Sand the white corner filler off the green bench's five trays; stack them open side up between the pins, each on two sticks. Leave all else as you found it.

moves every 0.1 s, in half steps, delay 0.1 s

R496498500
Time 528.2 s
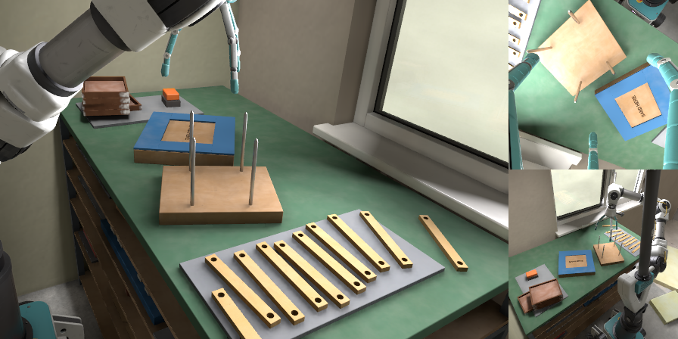C525 R483551472500600500448500586175t500404700i583548700m417548700e478499385

R496498504500496500500
R497500510500490500500
R496502522500480500500
R497504532500470500500
R496506541500462500500
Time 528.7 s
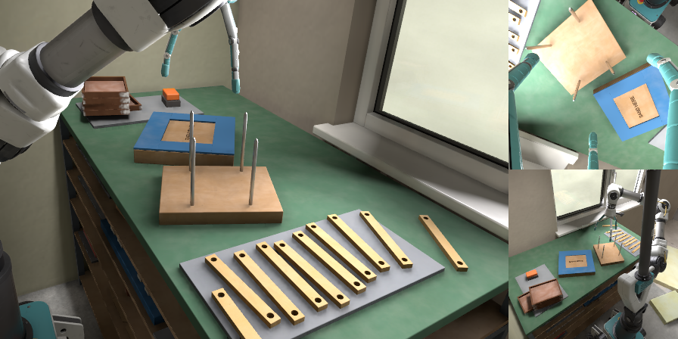C525 R483551473500600500444500583175t500404700i583548700m417548700e478500387

R496508547500456498500
R494508549500452498500
R495508551500452500500
R497508551500452500500
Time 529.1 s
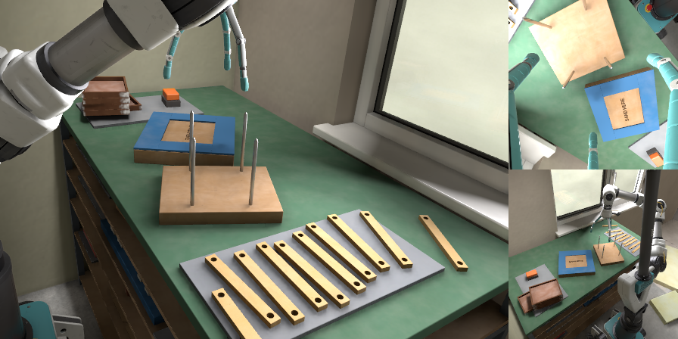C525 R483552480500600500426500568175t500404700i583548700m417548700e481500394

R496508549500452500500
R496508549502452500500
R494508549502452500500e508508543
R495508551500452500500
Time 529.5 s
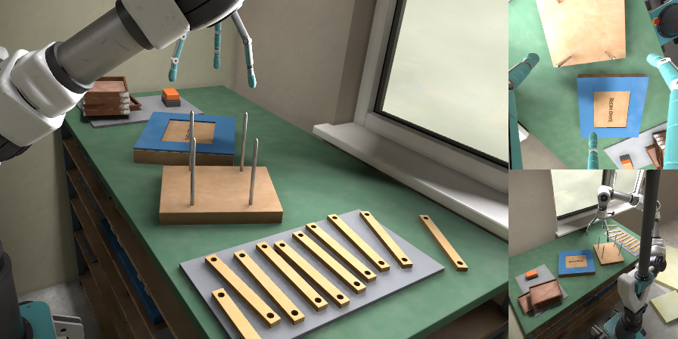C525 R482554488500600500411500545175t500404700i583548700m417548700e483502402

R495508551500452500500
R495508551500452498500
R496508549502452498500
R496508549502452500500
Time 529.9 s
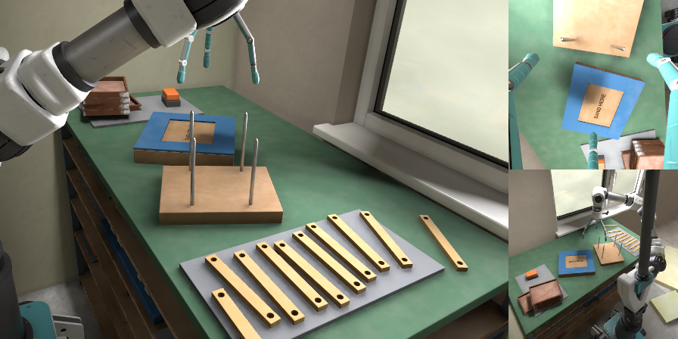C525 R482556496500600500402500519175t500404700i583548700m417548700e483503410

R496508549500452500500
R496508549500452500500
R494508549500452498500
R494508549500452500500
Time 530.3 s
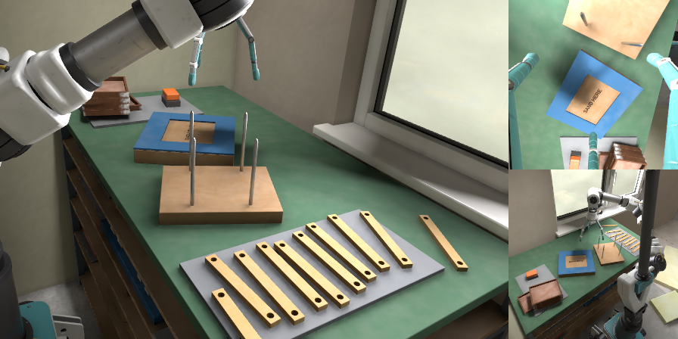C525 R482557504500600500400500491175t500404700i583548700m417548700e484505418

R494508549500452500500
R497508551502452500500
R497510551502452500500
R497508551502452498500
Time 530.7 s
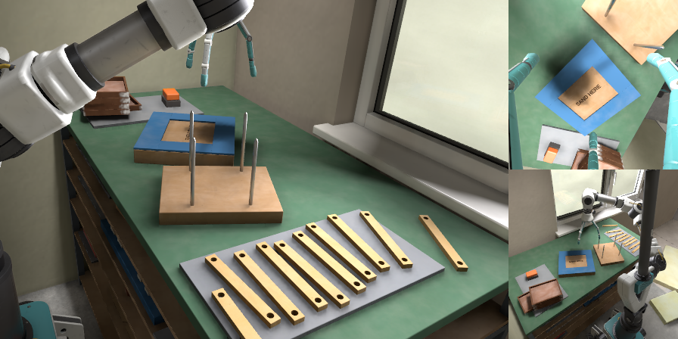C525 R482559512500600499407499464175t500404700i583548700m417548700e484507426

R494508549500452498500
R494508549500452498500
R496508549500454500500
R496510549500452500500e490512545
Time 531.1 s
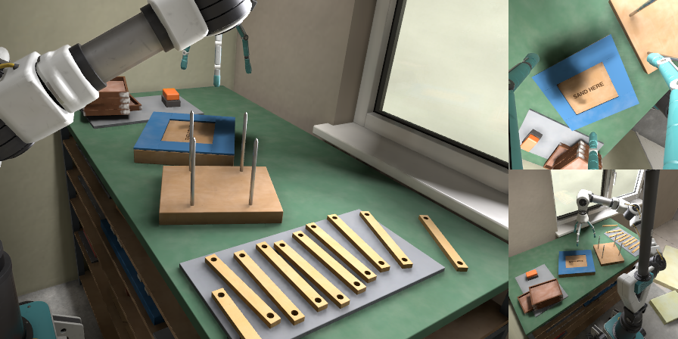C525 R482561520500600500420500440175t500404700i583548700m417548700e483509434

R496510549500452500500
R494508547502454500500
R494506545502456500500
R497506538500464500500
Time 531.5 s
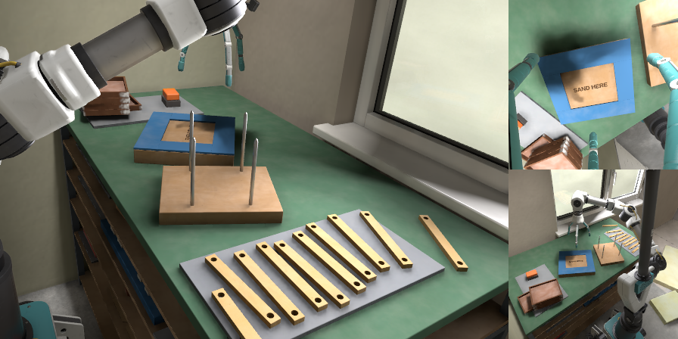C525 R481563528500600500439500421175t500404700i583548700m417548700e481511442

R497504530500472498500
R496502520500482498500
hold
hold
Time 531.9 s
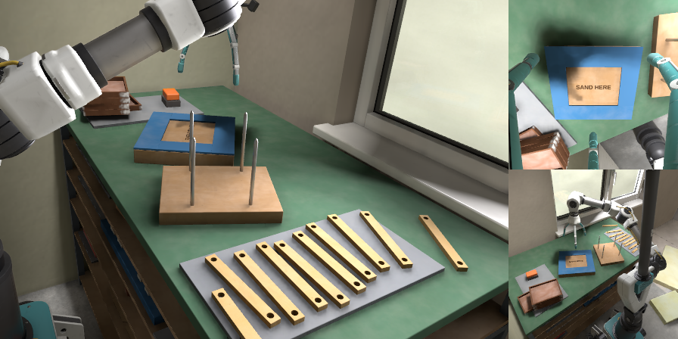C525 R481564534500600500454500411175t500404700i583548700m417548700e479512447

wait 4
R496496500
R494496501
hold
R494496501
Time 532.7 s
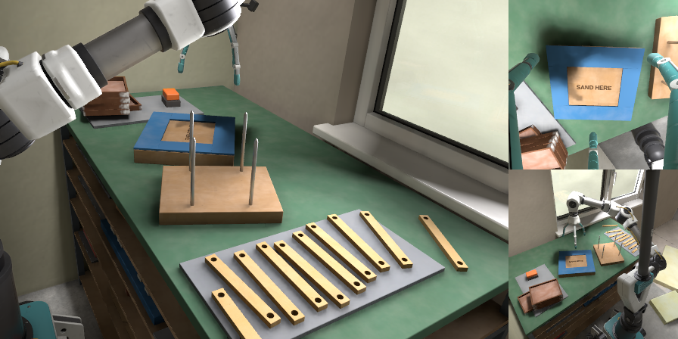C525 R481564534500600500456500410175t500404700i583548700m417548700e479512448

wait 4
R498500500
Re500502502
R498502500e500498500
Re498496500
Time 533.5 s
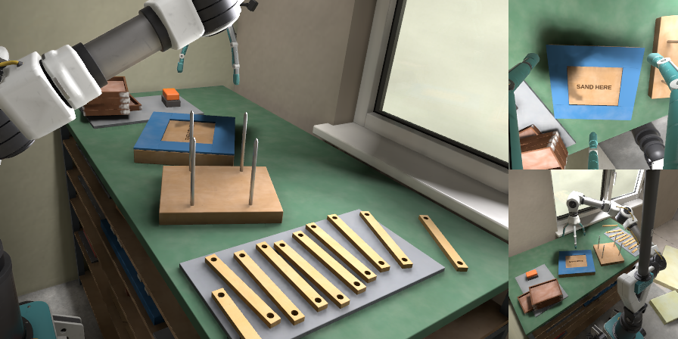C525 R481564534500600500456500410175t500404700i583548700m417548700e479512448

Re496490498
Re496488498
Re494484499
Re492482499
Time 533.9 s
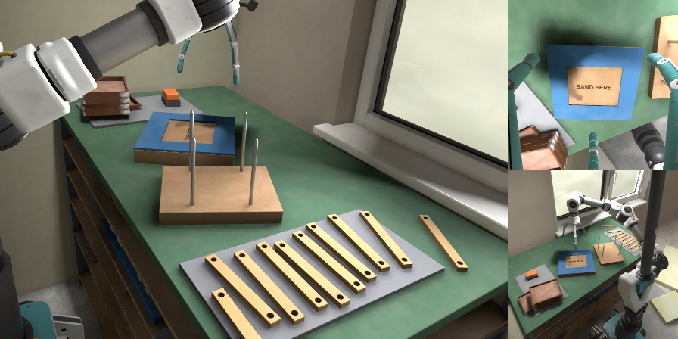C525 R481564534500600500456500410175t500404700i583548700m417548700e478510447

R496500500e492480499
Re492480499
Re492480499
Re494482501
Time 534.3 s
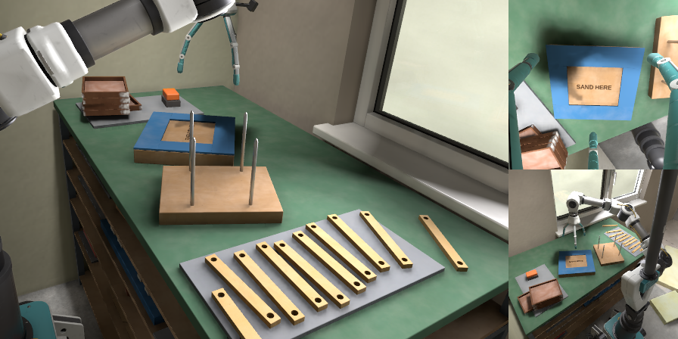C525 R481564534500600500456500410175t500404700i583548700m417548700e477506446

Re494482501
Re492482501
R496498500e492476499
Re490478501
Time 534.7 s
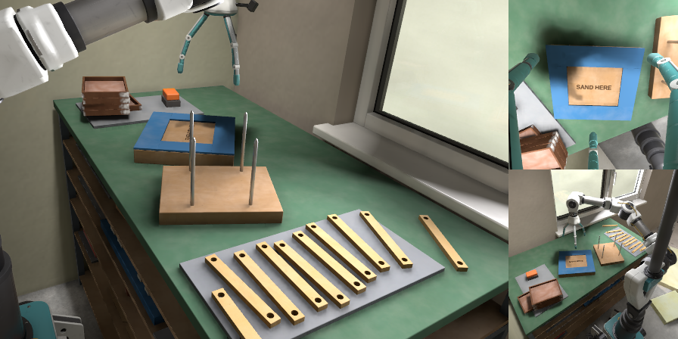C525 R481564534500600500456500410175t500404700i583548700m417548700e475502446

Re492476499
Re492476501
Re492474499
R496496500e492474501
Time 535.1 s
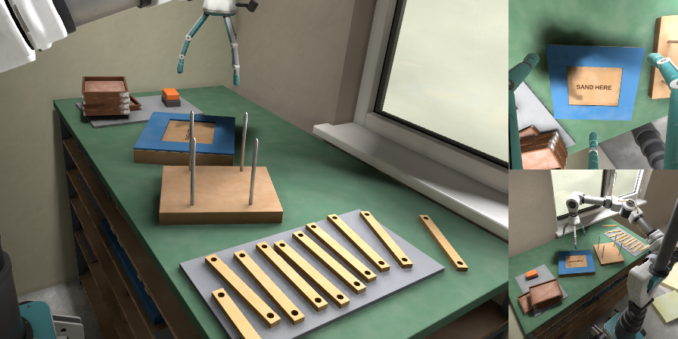C525 R481564534500600500456500410175t500404700i583548700m417548700e473498446

Re492474501
Re492478503
Re496482500
R498498500
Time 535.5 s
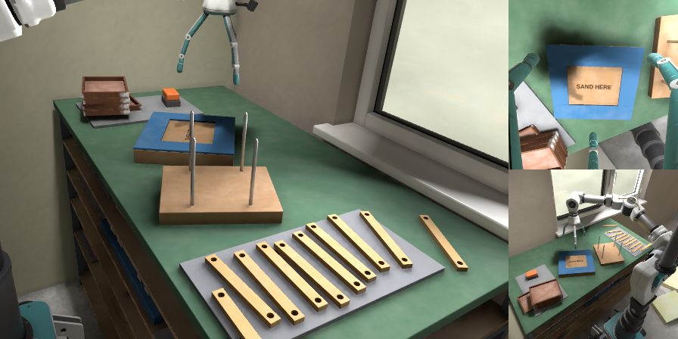C525 R481564534500600500456500410175t500404700i583548700m417548700e472493445

hold
Re498492500
hold
hold
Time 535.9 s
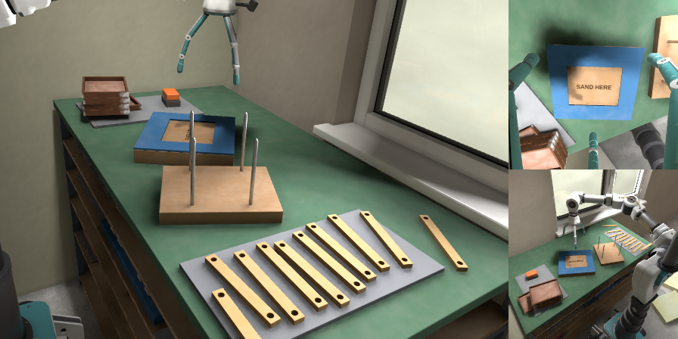C525 R481564534500600500456500410175t500404700i583548700m417548700e472491445

hold
hold
hold
hold
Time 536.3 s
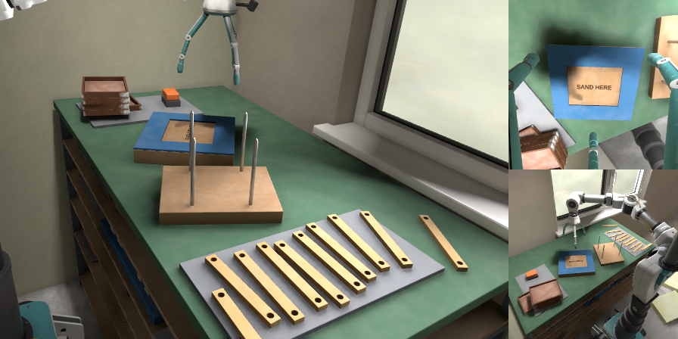C525 R481564534500600500456500410175t500404700i583548700m417548700e471490445

R498478496t500501500i499499500m501499500
R501464490t500504501i495497502m505497502
R515464461500504500500t500510503i487493504m513493504
R530478427500510500500t500502501i497499501m503499501
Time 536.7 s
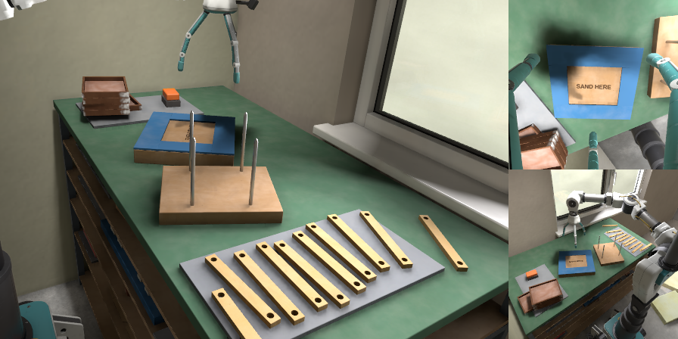C525 R481562534500600500456500410175t500405700i582547700m418547700e471489445

R545494396500516500500t500497499i504503498m496503498
R554502381500518500500
R555506375500518500500i504502498m496502498
R555506375500518500500
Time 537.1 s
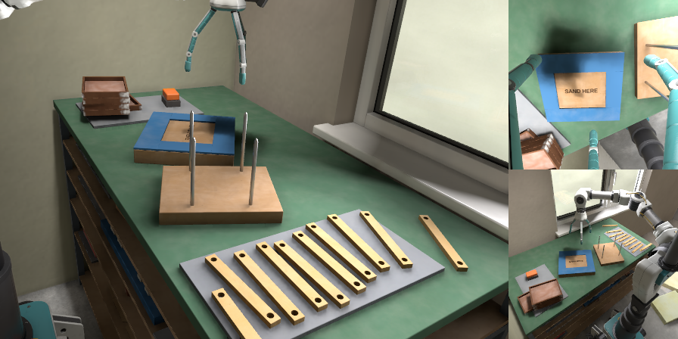C525 R488560520500600500449500414173t500406700i580547700m420547700e477487430

R553506375500518500500e526504385
R553506375498518500500e518502386
R553506375498518500500e512504386
R553504377498518500500e508510391
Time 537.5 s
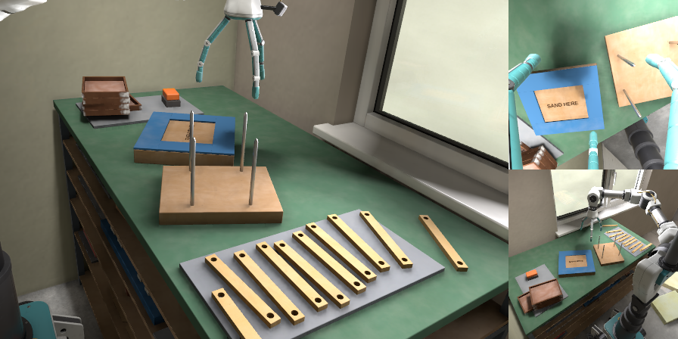C525 R497561499500600501441501419175t500406700i581547699m419547699e482487410

R550504381500518500500e502510393
R546504391500516500500
R536504412500512500500
R527502437498508500500
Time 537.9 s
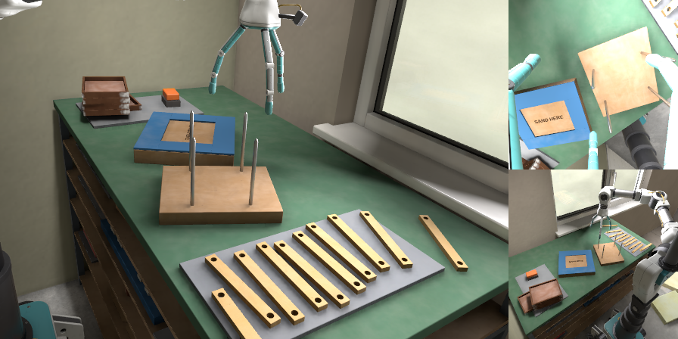C525 R506562479500600501433501426175t500406700i581547699m419547699e483488392

R513500465
R505498484498502500500
hold
hold
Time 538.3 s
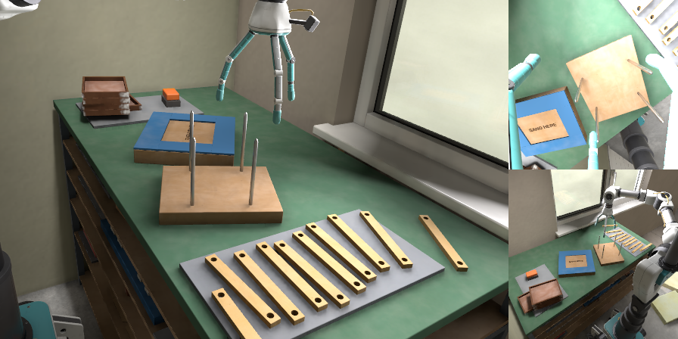C525 R510563470500600500430500428175t500406700i581547699m419547699e482489386

hold
hold
B499500503
B497501512
B494501526
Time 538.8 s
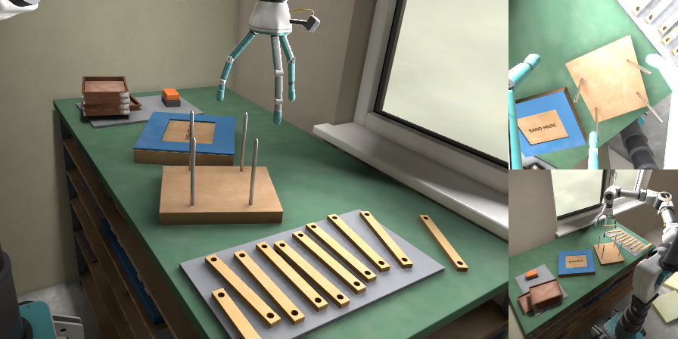C525 R510563470500600500430500428175t500406700i581547699m419547699e482489386

B491502540
B488503551
B486504561
B484503569
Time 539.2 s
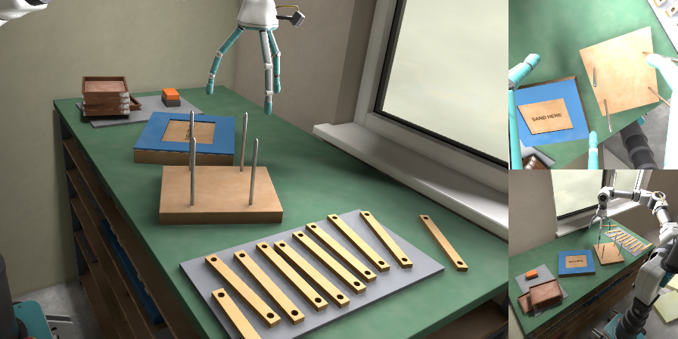C525 R502563485500600500438500421175t500406700i581547699m419547699e484489399

B483503574
B482503576
R498498498 B482504576
B483504574
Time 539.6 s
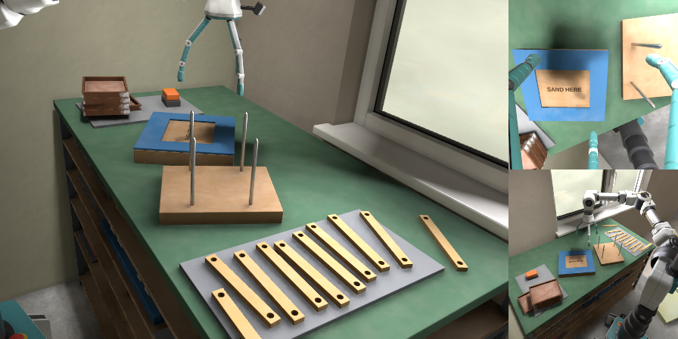C525 R482563513500600500457500410175t500406700i581547699m419547699e482489424

B484503568
B486503560
B488503550
B491502538
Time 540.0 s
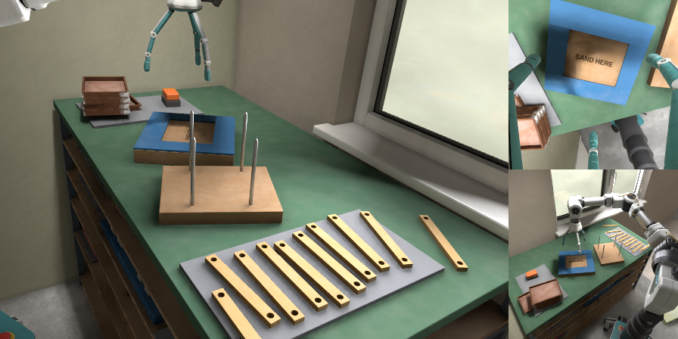C525 R457563534500600500476500403175t500406700i581547699m419547699e476489447

B494501525
B498501512
B500500508
B501499516
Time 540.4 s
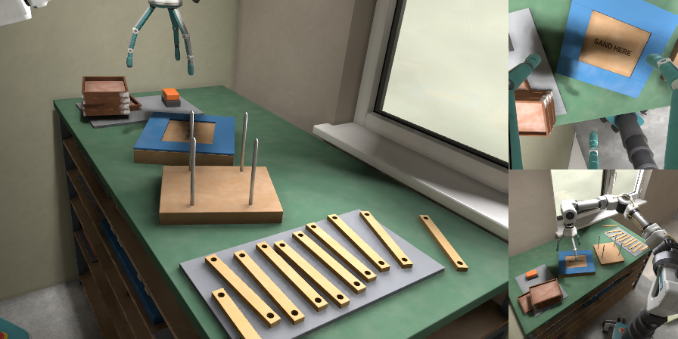C525 R446563541500600500484500401175t500406700i581547699m419547699e472489456

B502498531
B502498545
B502497556
B503496565
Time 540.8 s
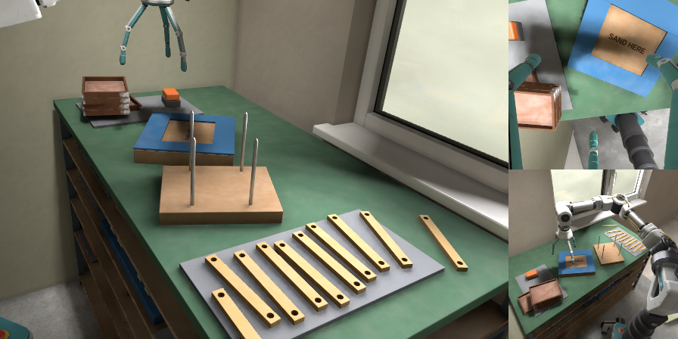C525 R438563550500600500492500400175t500406700i581547699m419547699e470489467

B504496572
B504496575
B504496576
B504496574
